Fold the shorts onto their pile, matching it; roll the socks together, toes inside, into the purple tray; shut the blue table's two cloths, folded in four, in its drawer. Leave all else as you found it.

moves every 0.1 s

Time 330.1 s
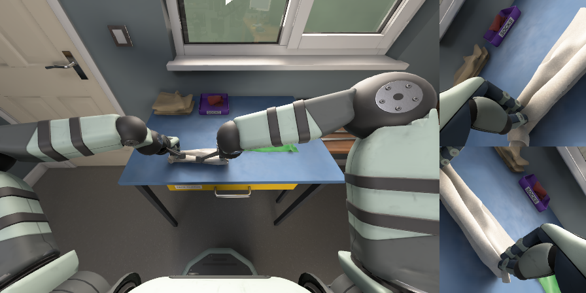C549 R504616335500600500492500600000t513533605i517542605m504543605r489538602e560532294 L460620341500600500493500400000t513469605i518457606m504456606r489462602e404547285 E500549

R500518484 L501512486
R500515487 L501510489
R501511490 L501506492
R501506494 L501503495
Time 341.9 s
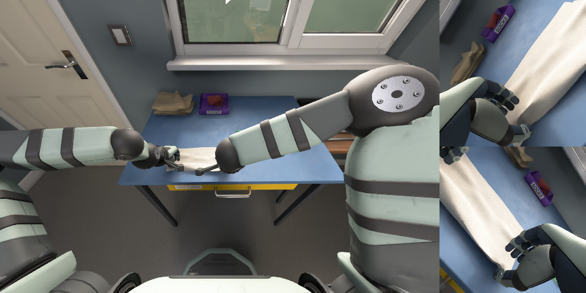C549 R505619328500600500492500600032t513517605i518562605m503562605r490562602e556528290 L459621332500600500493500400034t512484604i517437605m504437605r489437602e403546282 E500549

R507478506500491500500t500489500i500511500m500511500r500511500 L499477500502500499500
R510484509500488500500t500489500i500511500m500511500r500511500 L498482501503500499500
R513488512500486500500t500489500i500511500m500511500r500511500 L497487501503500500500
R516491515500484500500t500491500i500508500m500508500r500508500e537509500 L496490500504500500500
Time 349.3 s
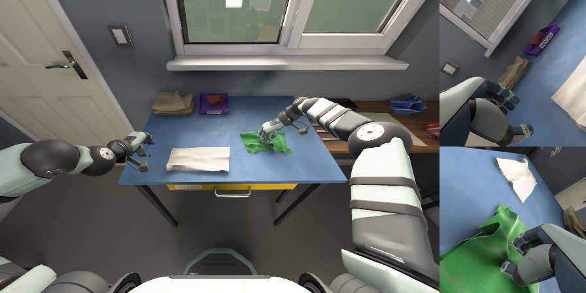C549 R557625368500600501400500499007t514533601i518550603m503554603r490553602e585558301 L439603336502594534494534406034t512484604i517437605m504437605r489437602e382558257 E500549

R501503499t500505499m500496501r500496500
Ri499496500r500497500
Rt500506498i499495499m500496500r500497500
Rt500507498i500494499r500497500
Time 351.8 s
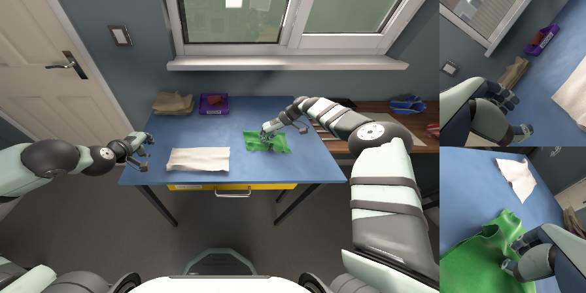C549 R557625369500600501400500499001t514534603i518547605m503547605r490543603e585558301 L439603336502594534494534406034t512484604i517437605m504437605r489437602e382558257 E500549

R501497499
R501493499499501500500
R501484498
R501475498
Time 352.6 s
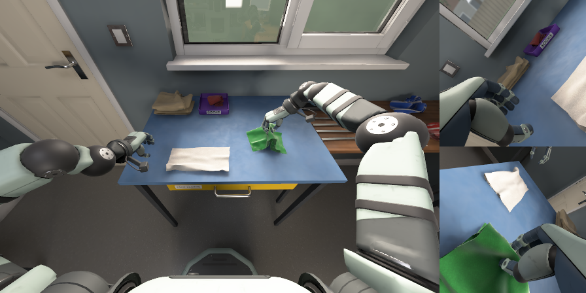C549 R557610368501600499400501500000t514534603i518547605m503546605r490542602e583550299 L439603335502594534494534406034t512484604i517437605m504437605r489437602e382558257 E500549

R501471496
R500471494
R500472491
R500472490
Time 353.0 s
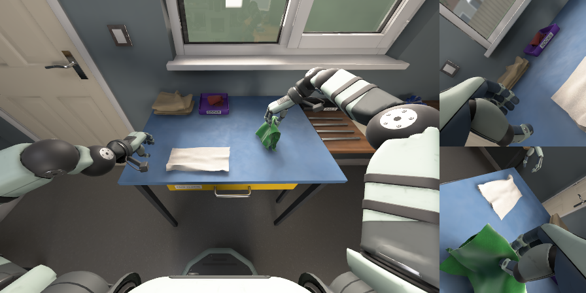C549 R557598366501600499400501500000t514534603i518547605m503546605r490542602e583544296 L439603335502594534494534406034t512484604i517437605m504437605r489437602e382558257 E500549

R501476491
R501482493
R501490495
hold
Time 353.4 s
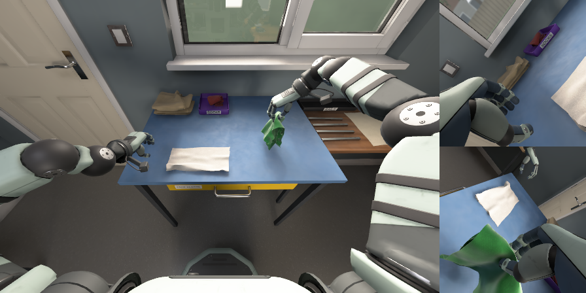C549 R557590364501600499400501500000t514534603i518547605m503546605r490542602e584540293 L439603335502594534494534406034t512484604i517437605m504437605r489437602e382558257 E500549

R500499499
hold
hold
hold
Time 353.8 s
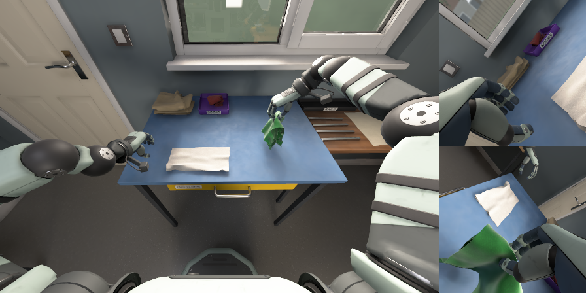C549 R557590364501600499400501500000t514534603i518547605m503546605r490542602e584540293 L439603335502594534494534406034t512484604i517437605m504437605r489437602e382558257 E500549

hold
hold
hold
hold
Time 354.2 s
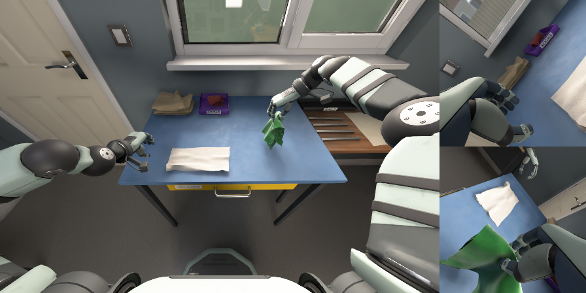C549 R557590364501600499400501500000t514534603i518547605m503546605r490542602e584540293 L439603335502594534494534406034t512484604i517437605m504437605r489437602e382558257 E500549

hold
B497500500
B487499500
B474498500
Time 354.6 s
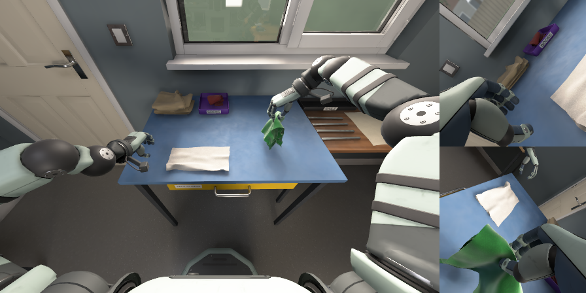C549 R557591363501600499400501500000t514534603i518547605m503546605r490542602e584540292 L439603335502594533494533406034t512484604i517437605m504437605r489437602e382558255 E500549

B462497500
B452496500
B443495500
B437495501
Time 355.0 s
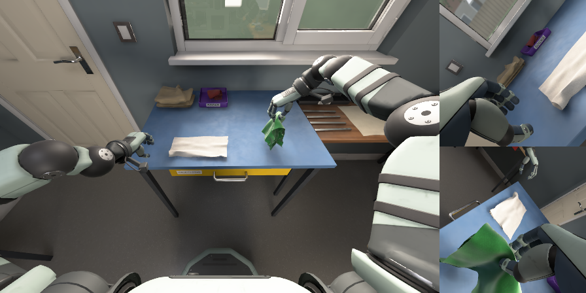C549 R557590363501600499400501500000t514534603i518547605m503546605r490542602e584539292 L439603335502594534494534406034t512484604i517437605m504437605r489437602e382558256 E500549

B434495501
B434494500
B436494500
B441495500
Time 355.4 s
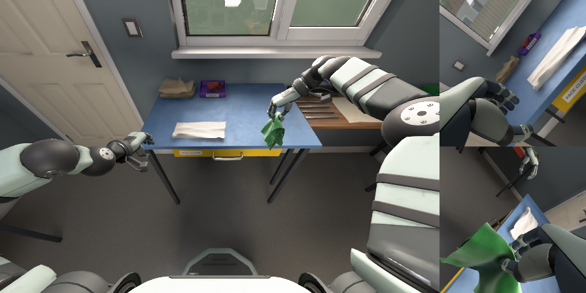C549 R557590364501600499400501500000t514534603i518547605m503546605r490542602e584540294 L439603336502594534494534406034t512484604i517437605m504437605r489437602e382558257 E500549

B449496500
B459497500
B470498501
B483499500
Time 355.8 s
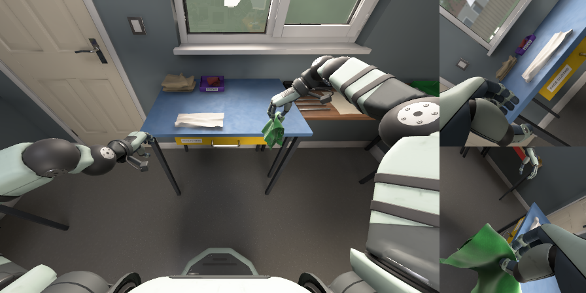C549 R557590365501600499400501500000t514534603i518547605m503546605r490542602e583541295 L439603336502594534494534406034t512484604i517437605m504437605r489437602e382558259 E500549

hold
hold
hold
hold
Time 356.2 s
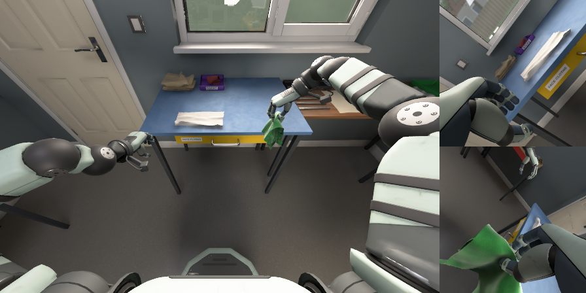C549 R557591364501600499400501500000t514534603i518547605m503546605r490542602e583540293 L439603336502594533494533406034t512484604i517437605m504437605r489437602e382558257 E500549

hold
hold
hold
hold
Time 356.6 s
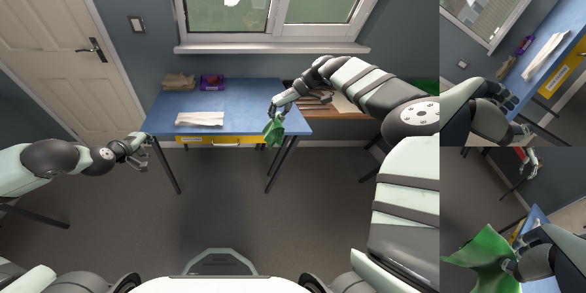C549 R557590364501600499400501500000t514534603i518547605m503546605r490542602e584540293 L439603336502594534494534406034t512484604i517437605m504437605r489437602e382558257 E500549

hold
hold
hold
hold
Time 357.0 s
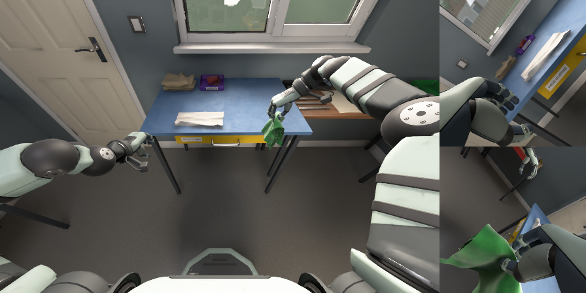C549 R557590364501600499400501500000t514534603i518547605m503546605r490542602e584540293 L439603335502594534494534406034t512484604i517437605m504437605r489437602e382558257 E500549

hold
hold
L509502502502500500500t500499500m500501500
L519505506505499500500i500501500r500501500
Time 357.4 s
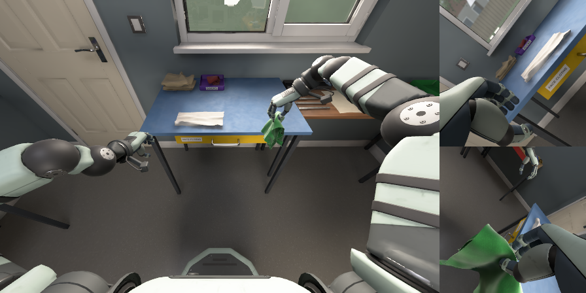C549 R557590364501600499400501500000t514534603i518547605m503546605r490542602e584540293 L440603336502594535494535406034t512484604i517437605m504438605r489437602e383558258 E500549

L531509511507499500500
L539512515509499500500
L542514516510498500500
L542514516510498500500
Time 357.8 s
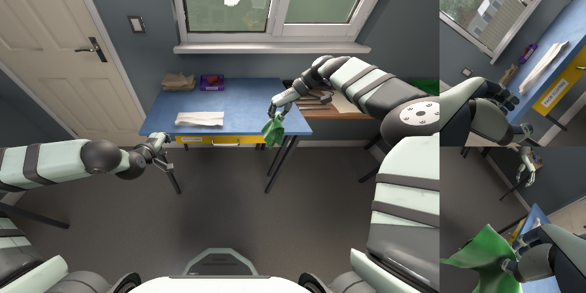C549 R557590364501600499400501500000t514534603i518547605m503546605r490542602e584540293 L455608342502589545496545411032t513483604i517438605m504438605r489438602e395550276 E500549

L542515515510498500500e557494554
L541516515510498500500e567501552
L542516515508499499500e576498543
L542516515506499499500e582494532
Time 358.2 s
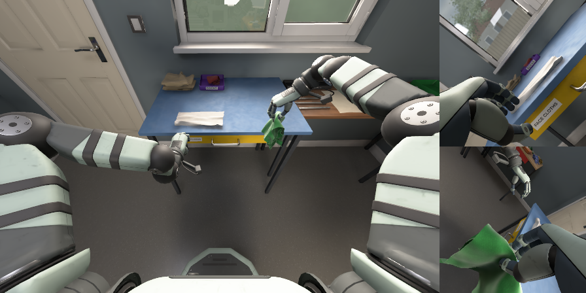C549 R557590364501600499400501500000t514534603i518547605m503546605r490542602e584540293 L472615350501583556498556417032t513483604i517438605m504438605r489438602e422548296 E500549

L542516515505499500500e582496521
L541517515505499500500e573507514
L540518516505499500500
L539520516504499500500
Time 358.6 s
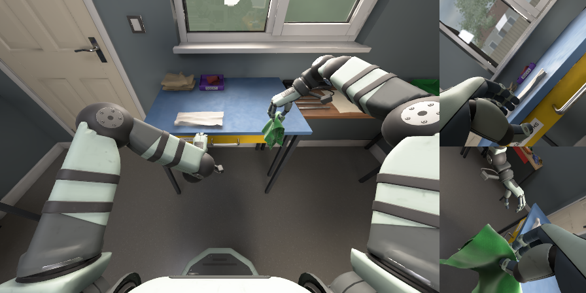C549 R557590364500600499400500500000t514534603i518547605m503546605r490542602e583540293 L489622357501579562499562421032t513483604i517438605m504438605r489438602e451550303 E500549

L538521516504499500500
L537520515505499500500
L531516511504499500500
L522512507503500499500
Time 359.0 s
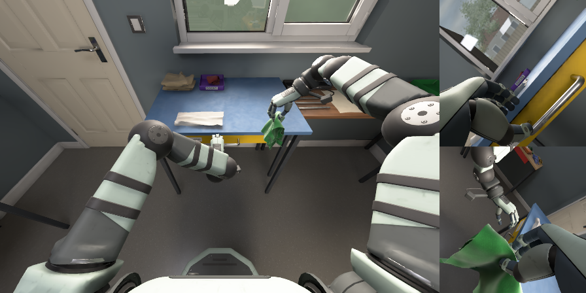C549 R557590364501600499400501500000t514534603i518547605m503546605r490542602e583540293 L504630364499575566500566425032t513483604i517438605m504438605r489438602e466562305 E500549

L511506503
hold
L499499499500500500500
hold
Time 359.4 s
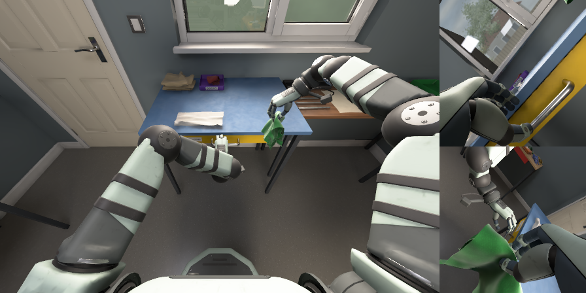C549 R557590364501600499400501500000t514534603i518547605m503546605r490542602e583540293 L507632365500574567500567426032t513483604i517438605m504438605r489438602e469564304 E500549

hold
hold
hold
hold
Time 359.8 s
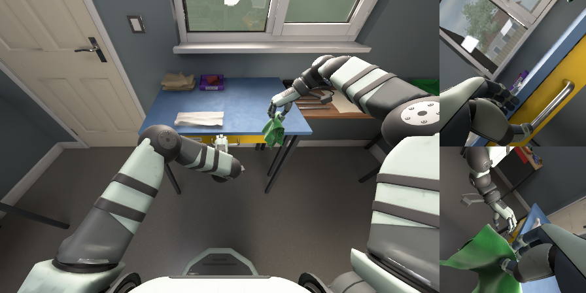C549 R557590364501600499400501500000t514534603i518547605m503546605r490542602e583540293 L507632365500574567500567426032t513483604i517438605m504438605r489438602e469564304 E500549

hold
hold
hold
hold
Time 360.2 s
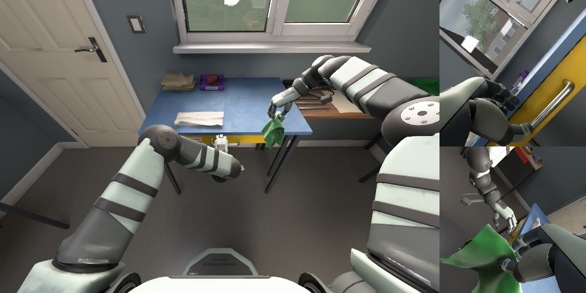C549 R557590364501600499400501500000t514534603i518547605m503546605r490542602e583540293 L507632365500574567500567426032t513483604i517438605m504438605r489438602e469564304 E500549

hold
hold
hold
hold
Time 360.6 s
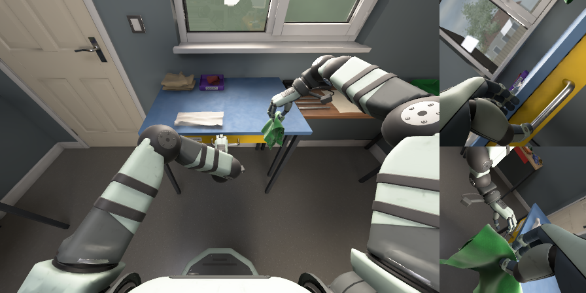C549 R557590364501600499400501500000t514534603i518547605m503546605r490542602e583540293 L507632365500574567500567426032t513483604i517438605m504438605r489438602e469564304 E500549

hold
hold
L501502501
L503505504
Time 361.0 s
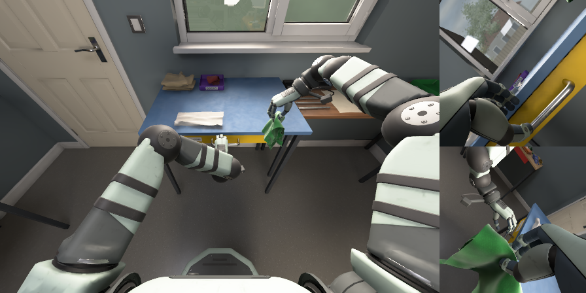C549 R557590364501600499400501500000t514534603i518547605m503546605r490542602e583540293 L507632365500574567500567426032t513483604i517438605m504438605r489438602e469564304 E500549

L505509507
L506511509e503511501
L505513510e500513502
L502513511e501512502
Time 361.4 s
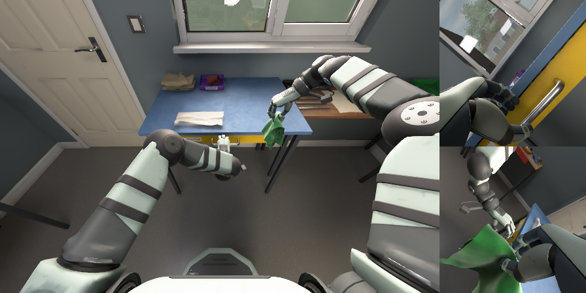C549 R557590364501600499400501500000t514534603i518547605m503546605r490542602e583540293 L510637369499574567500567426032t513483604i517438605m504438605r489438602e470568305 E500549

L501513512
L501512511e504510500
L500510509e500510501
L499508506e498509501
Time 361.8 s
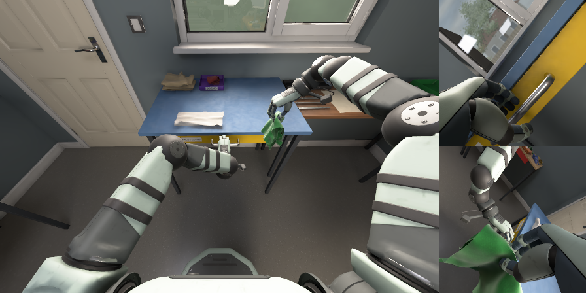C549 R557590364500600499400500500000t514534603i518547605m503546605r490542602e583540293 L510643374499574567500567426032t513483604i517438605m504438605r489438602e471572305 E500549

L499504503e499506501
hold
hold
L499498499
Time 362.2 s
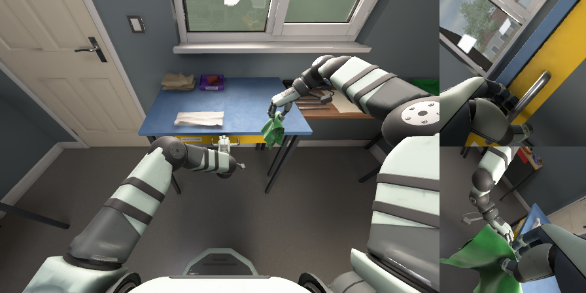C549 R557590364501600499400501500000t514534603i518547605m503546605r490542602e583540293 L511644375499574567500567426032t513483604i517438605m504438605r489438602e471573305 E500549

hold
hold
L498499498
L497499498
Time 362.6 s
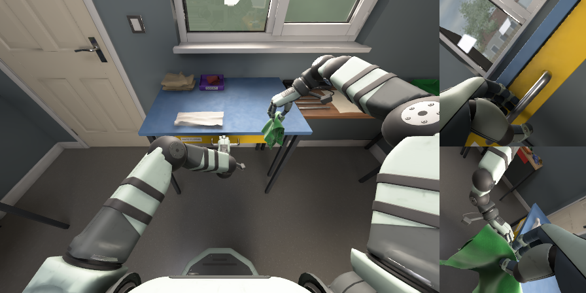C549 R557590364501600499400501500000t514534603i518547605m503546605r490542602e583540293 L510644375500574567500567426032t513483604i517438605m504438605r489438602e470573305 E500549

hold
hold
hold
hold
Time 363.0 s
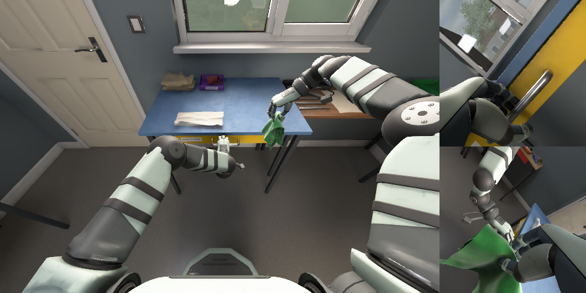C549 R557590364501600499400501500000t514534603i518547605m503546605r490542602e583540293 L510644375500574567500567426032t513483604i517438605m504438605r489438602e470573305 E500549

Lt500499500i500501500m500502500r500501500
Lt500496500i500504500m500505500r500505500
Lm500505500
Lt500496500i500504500m500505500r500505500
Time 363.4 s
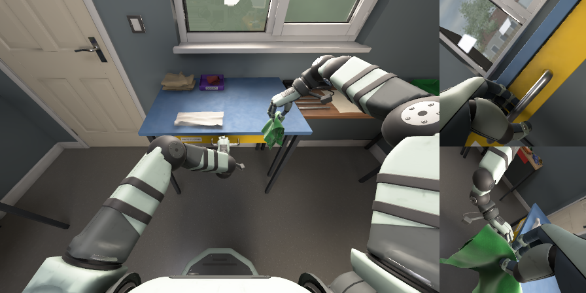C549 R557590364501600499400501500000t514534603i518547605m503546605r490542602e583540293 L510644375500574567500567426025t513480604i517442605m504443605r489442602e470573305 E500549

Lt500496500i500504500m500505500r500505500
Li500504500m500505500r500505500
Lt500496500i501504500m500505500r500505500
Lt500496500i501504500m500505500r500505500
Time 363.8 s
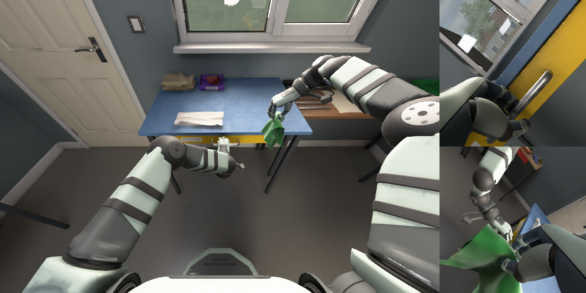C549 R557590364501600499400501500000t514534603i518547605m503546605r490542602e583540293 L510644375500574567500567426015t513476604i518446605m504449606r489448602e470573305 E500549

Lt500496500i500504500m500505500r500505500
Lt500496500i500505500m500506500r501500500
Lt500496500i500505500m500500499r500499500
Lt500496500i500505500m500499499
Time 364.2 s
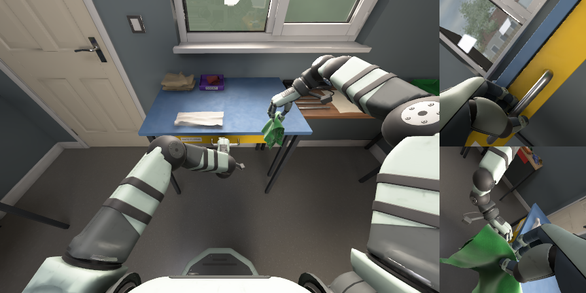C549 R557590364501600499400501500000t514534603i518547605m503546605r490542602e583540293 L510644375500574567500567426007t513471604i518451606m503452606r490448603e470573305 E500549

Lt500496500i499500500
Lt500496500i500499499
Lt500496500
Lt500496500
Lt500497499i500503499m500502499r500502499
Lt501486494i499509497m500505498r500503499
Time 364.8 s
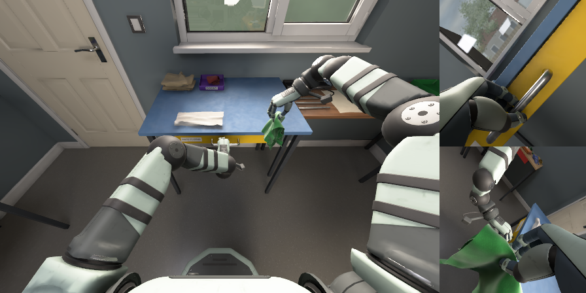C549 R557590364501600499400501500000t514534603i518547605m503546605r490542602e583540293 L510644375500574567500567426004t513466605i518450605m503450605r489448602e470573305 E500549

Lt503476487i499515494m500508496r501504498
Lt504473485i499517493m500509496r501505498
Lt503475486
Lt503478487m501506497
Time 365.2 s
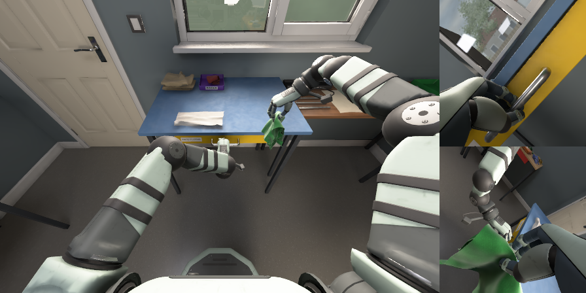C549 R557590363501600499400501500000t514534603i518547605m503546605r490542602e583539292 L510645375500575566500566425000t514462603i520453604m503455604r490450601e470573305 E500549

hold
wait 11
L500495497
L500495495t502478489i497516493
L500495493
